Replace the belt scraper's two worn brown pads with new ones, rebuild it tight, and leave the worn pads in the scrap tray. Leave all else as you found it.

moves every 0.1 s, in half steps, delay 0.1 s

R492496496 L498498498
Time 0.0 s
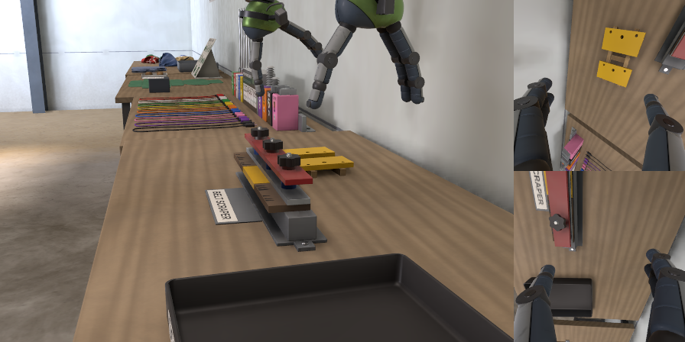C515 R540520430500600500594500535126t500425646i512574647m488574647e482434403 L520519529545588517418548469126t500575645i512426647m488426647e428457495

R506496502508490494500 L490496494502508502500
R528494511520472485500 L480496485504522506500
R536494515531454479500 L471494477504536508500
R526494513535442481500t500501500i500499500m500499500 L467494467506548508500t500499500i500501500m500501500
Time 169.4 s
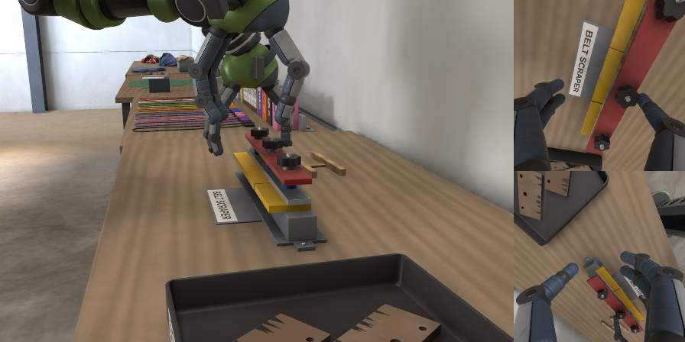C515 R501521403500600500406500534060t500461645i512538646m488538647e399479402 L501542460499600500592500538104t500564644i512443647m488443646e414480503

L447500486t500495501
L446502515t500493502
L449502538t500491502
L467504560t500492501
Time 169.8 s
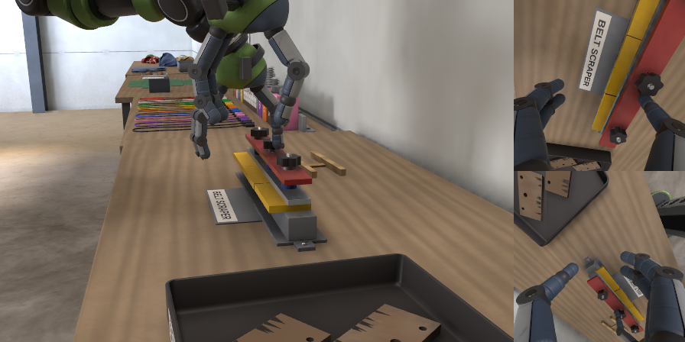C515 R501521402500600500406500534060t500461645i512538646m488538647e399479402 L496542454500600499593500536104t500564645i512443647m488443646e412480503

L485506573t500497500
L519502556t500504499
L544502534t500507499
L559500503t500507499
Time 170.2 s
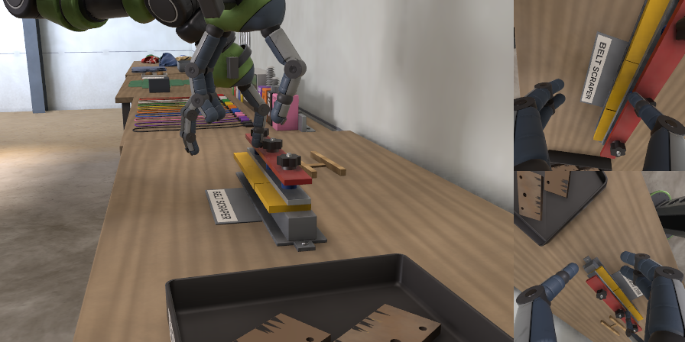C515 R500521403500600500406500534060t500461645i512538646m488538647e399479402 L492542464500600500593500537093t500553646i512443647m488443646e407481508

L560500484t500507499
L543498479
Lt500503500
Lt500500501
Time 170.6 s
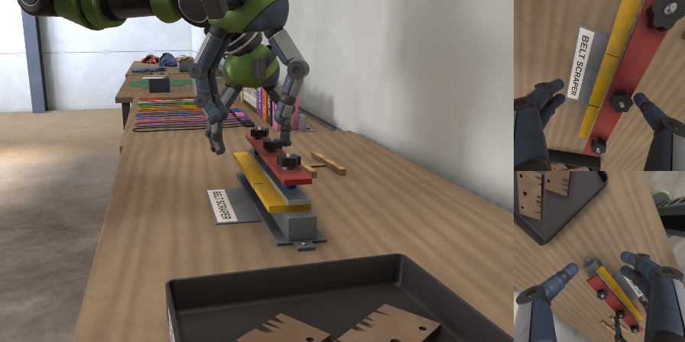C515 R501521403500600500406500534060t500461645i512538646m488538647e399479402 L502542464499600500592501538100t500559645i512443647m488443646e414480504

Lt500499500
L496498503
L496498499t500499500
L491500479
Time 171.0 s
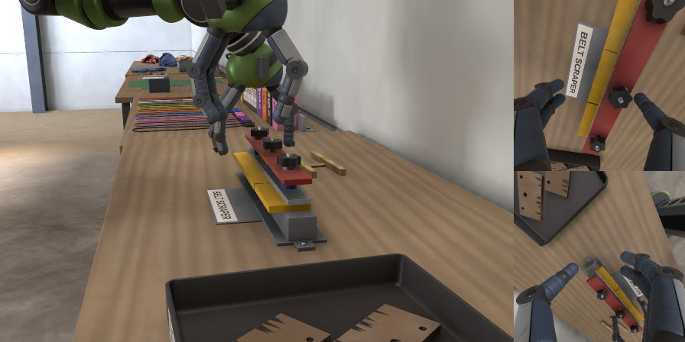C515 R501521403500600500406500534060t500461645i512538646m488538647e399479402 L503542463500600500593500538100t500560645i512443647m488443646e415480503

L481500458
L470498450
L459498458
L449500484t500496501
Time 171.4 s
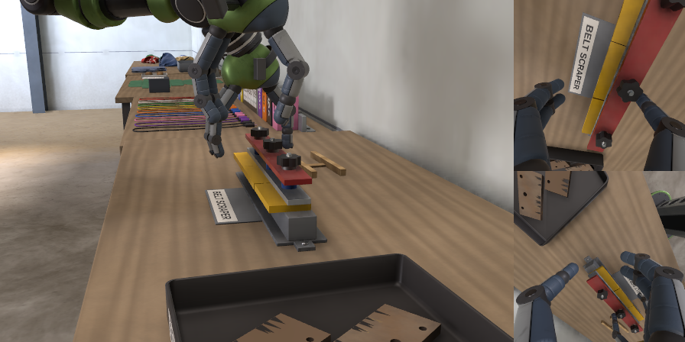C515 R501521403500600500406500534060t500461645i512538646m488538647e399479402 L501542457500600500593500538103t500563645i512443647m488443646e415479502

L445500509t500494501
L451500534t500493501
L462502555t500494501
L486504565
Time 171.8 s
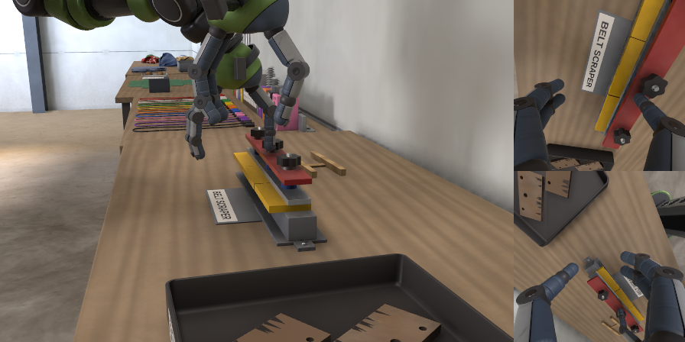C515 R501521402500600500406500534060t500461645i512538646m488538647e399479402 L494542454500600499593500536097t500557646i512443647m488443646e410480504

L511502559t500503499
L534502537t500505499
L547500515t500507499
L546500487t500506499
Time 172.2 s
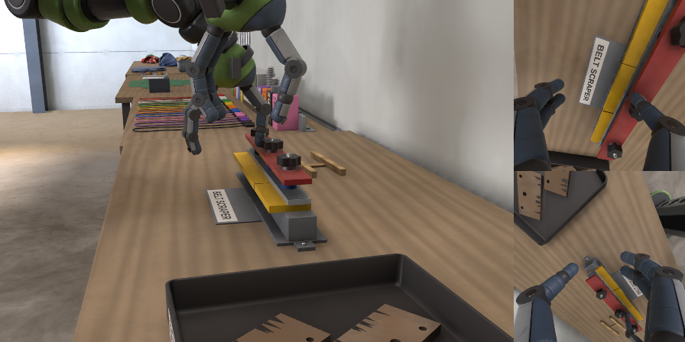C515 R501521403500600500406500534060t500461645i512538646m488538647e399479402 L493542465500600500593500538095t500555646i512443647m488443646e407481508

L537498468t500506499
L523498452
L504498447
L477498447
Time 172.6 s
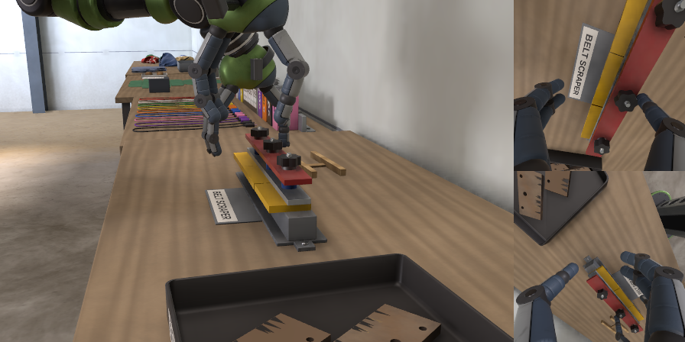C515 R501521403500600500406500534060t500461645i512538646m488538647e399479402 L501543461499600500592500539104t500563644i512443647m488443646e414480503

L466498453500498500500t500496501
L494500462500486500500t500495501
L537500478500470500500t500494502
L572498507498456500500t500496501
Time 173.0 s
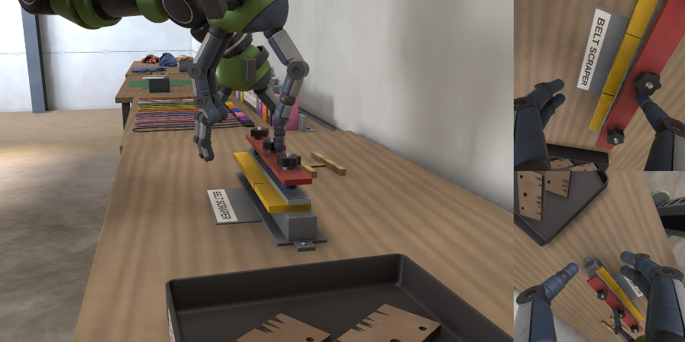C515 R501521403500600500406500534060t500461645i512538646m488538647e399479402 L498543453500600500592500540102t500562645i512443647m488443646e415479500

L579498538498452500500t500499500
L552500573500450500500
L520498588500448500500t500497500i500504500m500505500
L497498571500434500500t500488500i500512500m500512500
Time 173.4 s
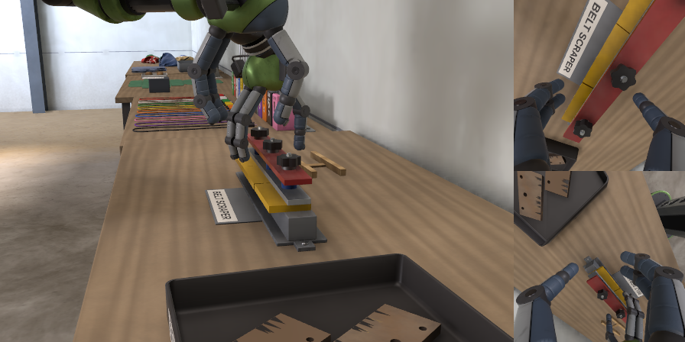C515 R501521403500600500406500534060t500461645i512538646m488538647e399479402 L510543457499600499578501562099t500559645i512443647m488443646e426476495

L492496540500424498500t500488500i500512500m500512500
L496498513502440500500t500488500i500512500m500512500
L498498502502466500500t500488500i500512500m500512500
Lt500488500i500512500m500512500
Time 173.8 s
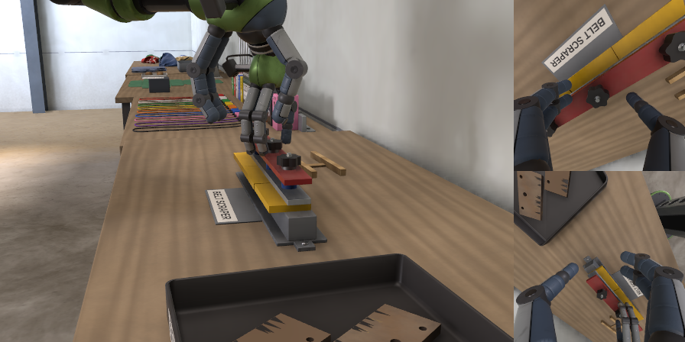C515 R501521403500600500406500534060t500461645i512538646m488538647e399479402 L510542466500600499548501588075t500547646i512454647m488455646e428475495

Lt500488500i500512500m500512500
L498498500t500488500i500512500m500512500
Lt500488500i500512500m500512500
Lt500488500i500512500m500512500
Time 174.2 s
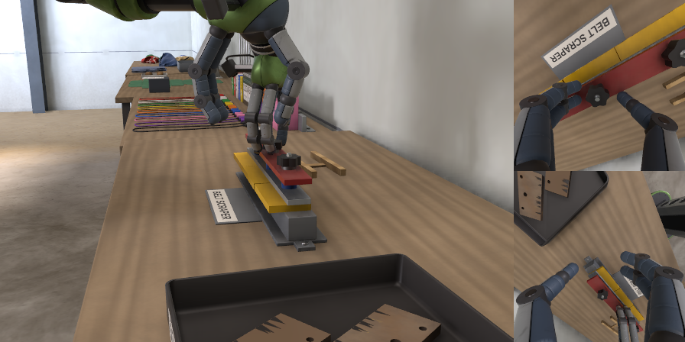C515 R501521403500600500406500534060t500461645i512538646m488538647e399479402 L510542466500600500543500590047t500533646i512468647m488468647e429475495

Lt500496499i500503499m500502499
Lt500488496i500509498m500509498
Lt500480492i500515495m500516495
Lt500478490i500518494m500519494
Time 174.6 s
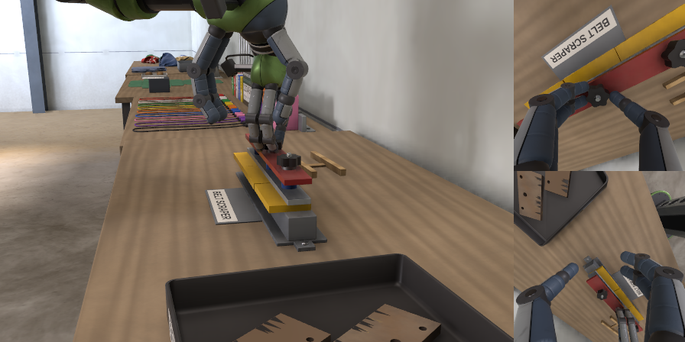C515 R501521403500600500406500534060t500461645i512538646m488538647e399479402 L510542466500600500544500590029t500523645i512477646m488476646e429475495

L498498500500506500500t500480491
L498498500500538500500t500479491i500517494m500518494
L498498500500574500500
L496498501500602498500t500479491i500518494
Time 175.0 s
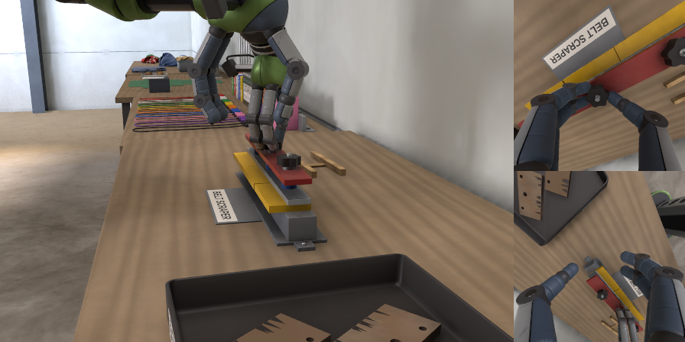C515 R501521403500600500406500534060t500461645i512538646m488538647e399479402 L510543466499600500548501588023t500519644i512480646m488479646e429475495

L496498501500612498500t500477490i500519493m500519493
L496498501500616498500m500520493
L496498501500616498500
L494498503500616498500m500519493
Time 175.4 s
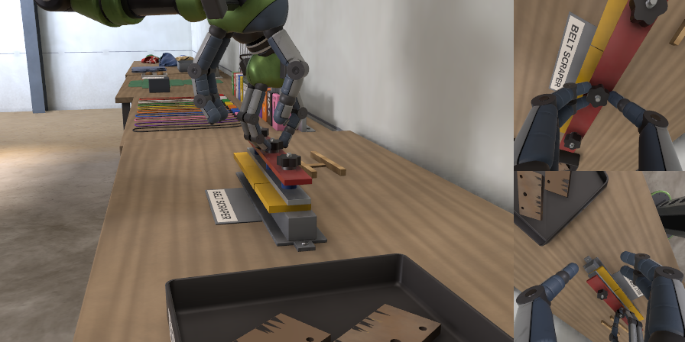C515 R501521403500600500406500534060t500461645i512538646m488538647e399479402 L510543466499600500590501543023t500520644i512480646m488480646e420478501

L494498503500610498500
L496498503500580498500
L496498503500544498500t500477490i500517494m500517494
hold
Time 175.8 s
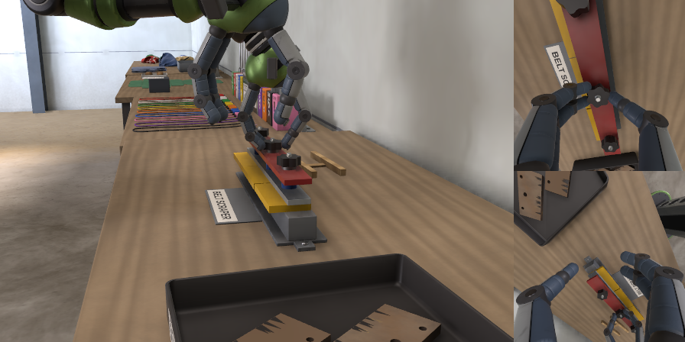C515 R501521403500600500406500534060t500461645i512538646m488538647e399479402 L510542465499600500599501483023t500520644i512480646m488480646e415480505

Li500514495m500519493
Lt500478491i500513495
Lt500484494i500510497m500514496
Lt500494498i500503499m500505499
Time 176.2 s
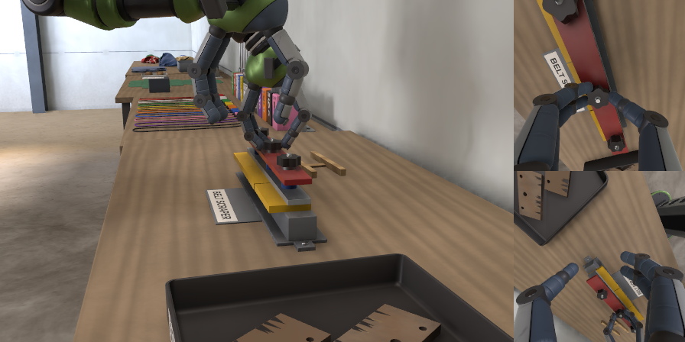C515 R501521403500600500406500534060t500461645i512538646m488538647e399479402 L510542466500600500597500477023t500520644i512482645m488479646e415480506

L494496501t500501500i500499500m500499500
Lt500502500i500498500m500498500
L496496501t500503500i500497500m500497500
L496496499t500503500i500496500m500496500
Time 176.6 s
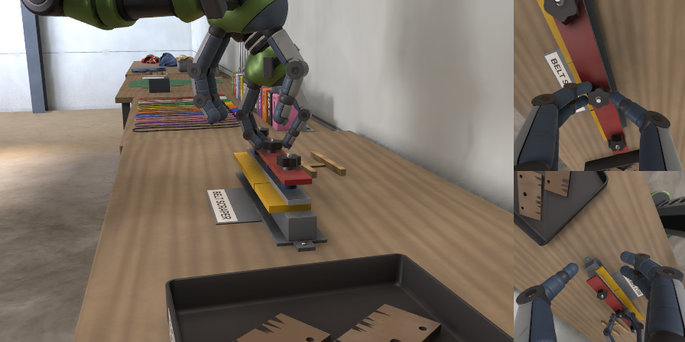C515 R501521403500600500406500534060t500461645i512538646m488538647e399479402 L510542466500600500597500476028t500523645i512481646m488477646e415480506

L496492501t500507500i500491500m500494500
L496478501t500507501i500492501
L495462505t500504501
L485450523500490500500t500510501i500489501m500490500
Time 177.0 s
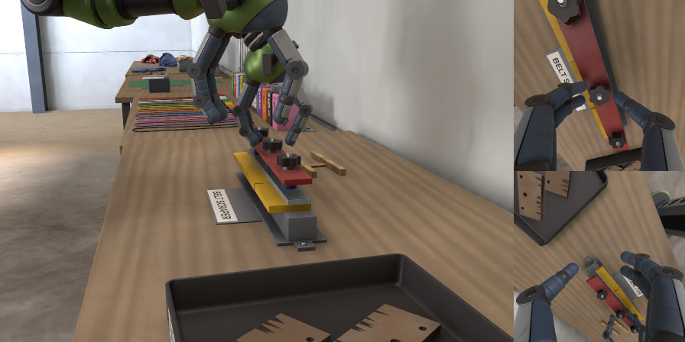C515 R501521403500600500406500534060t500461645i512538646m488538647e399479402 L510540466500600500597500476041t500530645i512473646m488472647e414480506

L473446547500478500500i500490500
L461454571500466500500t500507500
L451464585500458500500
L448474591500456500500
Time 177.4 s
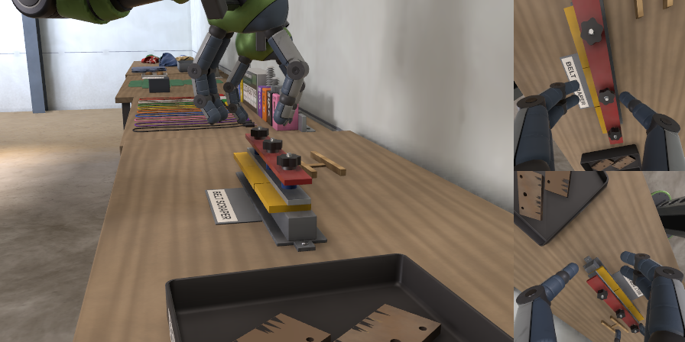C515 R501521403500600500406500534060t500461645i512538646m488538647e399479402 L506532474500600500599500489058t500538646i512463646m488463647e410481509

L446478592500454500500
L448478593500454500500
L446480594500454500500
L446478594502454502500
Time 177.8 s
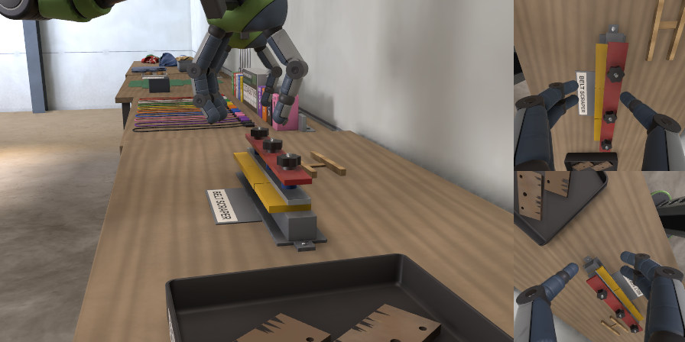C515 R501521403500600500406500534060t500461645i512538646m488538647e399479402 L497528490500600499599500516060t500539646i512462646m488463647e399481513

L446478592502454502500
L446478592502454500500
L446480592500456500500
L447480589500458500500
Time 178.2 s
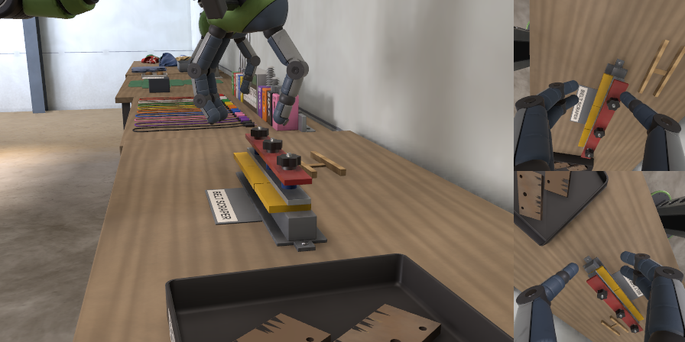C515 R501521403500600500406500534060t500461645i512538646m488538647e399479402 L488524506500600499591500542060t500539646i512462646m488463647e389481515

L452480583500460500500
L462484565502468500500
L473488547502476502500
L484494525
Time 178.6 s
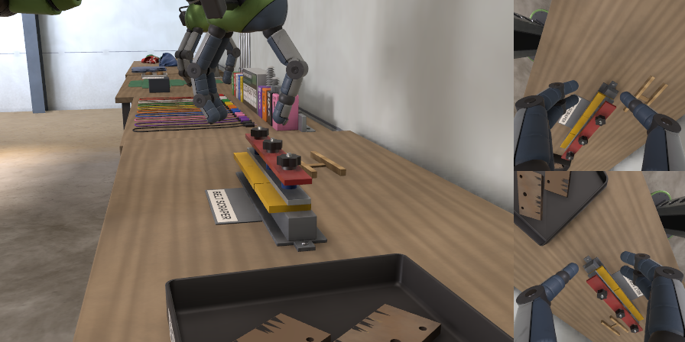C515 R501521403500600500406500534060t500461645i512538646m488538647e399479402 L481521519501600499579500561060t500539646i512462646m488463647e382479514

hold
L496500503502498500500
hold
hold
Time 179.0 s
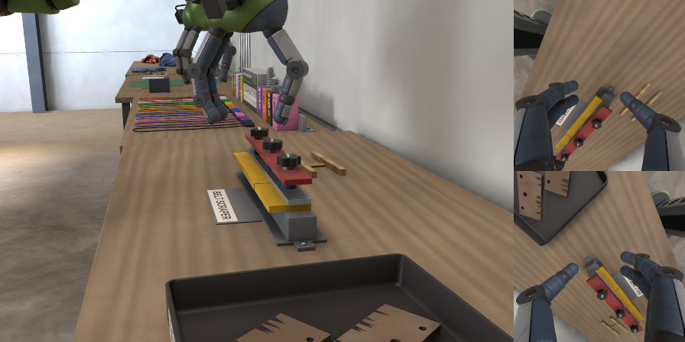C515 R501521403500600500406500534060t500461645i512538646m488538647e399479402 L479521521500600500576500564060t500539646i512462646m488463647e381479513

hold
hold
hold
L500500498
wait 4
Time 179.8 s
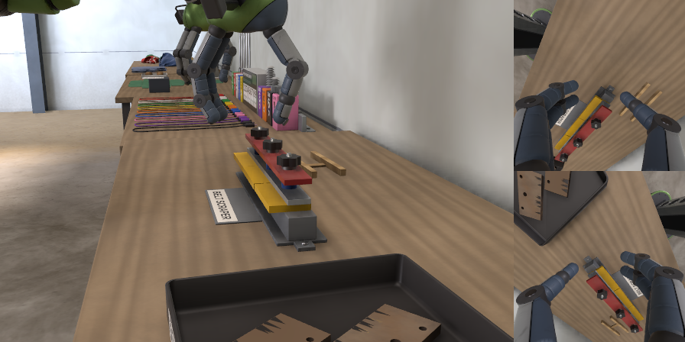C515 R501521403500600500406500534060t500461645i512538646m488538647e399479402 L480521521500600500576500565060t500539646i512462646m488463647e381479514

hold
hold
hold
hold
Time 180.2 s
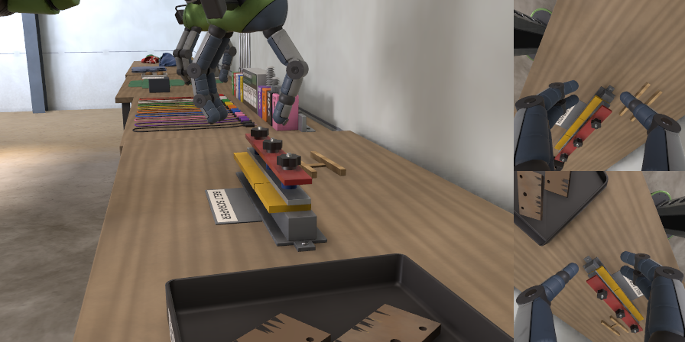C515 R501521403500600500406500534060t500461645i512538646m488538647e399479402 L480521521500600500576500565060t500539646i512462646m488463647e381479514

hold
